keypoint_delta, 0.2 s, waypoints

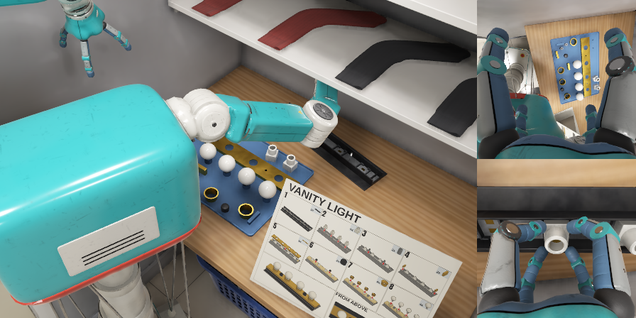R 282 1111 1175, 0 100 -2, 9 2 100, 38, tips 0 -25 123, 25 0 123, 0 26 124, -25 0 124. L -312 646 942, 0 93 37, 4 -37 93, 126, tips 0 73 123, 73 0 123, 0 -73 123, -73 0 123. Base. Camera 1157, 1 73 68, 100 -2 0

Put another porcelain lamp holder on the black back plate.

R500497500499499496500499505t500500500i501500500m500501500r500500500 L500500500500501500500500500 B500500500
